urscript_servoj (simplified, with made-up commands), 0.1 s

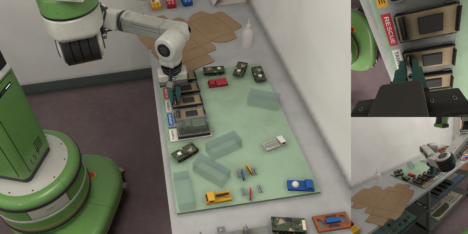R joints -118 72 106 132 -66 -91 -127, 504 204 52, -1 0 -100, 93 36 -1, 14. Torso joints 312. Base. Camera 802 -723 935, -22 67 -71, 97 23 -8
servoj([-2.0611, 1.2485, 1.8484, 2.3023, -1.1502, -1.5946, -2.2187])
rq_move(216)
set_torso([0.312])
set_base([0.000, 0.000, 0.0000])

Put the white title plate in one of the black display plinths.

servoj([-2.0592, 1.2533, 1.8367, 2.3079, -1.1611, -1.6015, -2.2221])
set_base([0.000, 0.000, 0.0001])
